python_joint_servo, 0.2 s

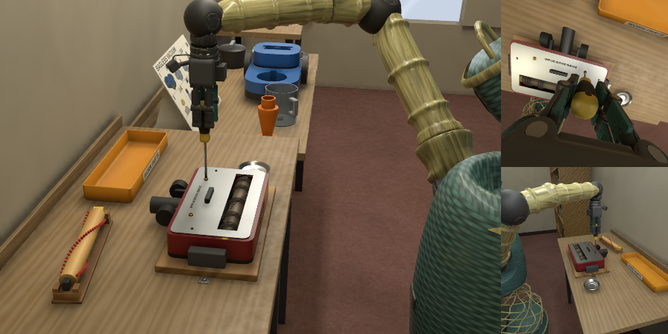R joints 152 42 45 98 131 90 40, 678 -282 204, 0 0 -100, -5 -100 0, 31. Torso joints 404. Camera 432 1051 744, 9 -89 -44, -99 -11 2
arm.servo_j([2.657, 0.737, 0.787, 1.705, 2.290, 1.574, 0.704])
arm.gripper.move(0.031)
torso.move(0.404)

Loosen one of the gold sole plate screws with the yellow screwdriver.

arm.servo_j([2.595, 0.780, 0.879, 1.705, 2.248, 1.624, 0.252])
arm.gripper.move(0.021)
